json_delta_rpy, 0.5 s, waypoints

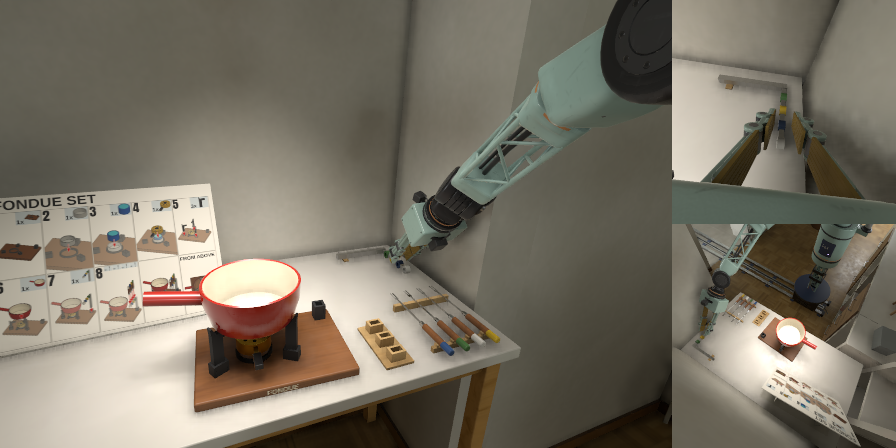R 1271 -323 768, 69 -7 -72, -6 -100 5, 34. Camera 462 223 1200, 87 -36 -34, -37 -93 3

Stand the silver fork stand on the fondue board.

{"arm": {"position": {"x": 0.7, "y": 0.5, "z": -17.1}, "rotation": {"roll": -0.1, "pitch": -0.2, "yaw": 0.0}}}
